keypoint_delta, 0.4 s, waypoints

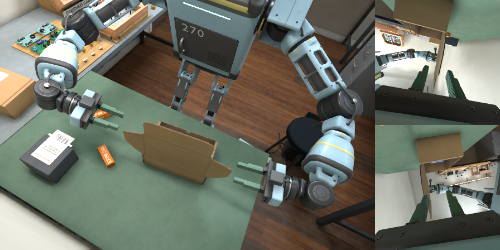R -153 592 413, 94 28 -17, 17 2 99, 40. L 224 595 258, -93 15 34, -34 1 -94, 40. Base. Camera 777, 10 82 57, 99 -12 0

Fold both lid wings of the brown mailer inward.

R504517491489470467507467462 L500500502499497495496498496 B500500500
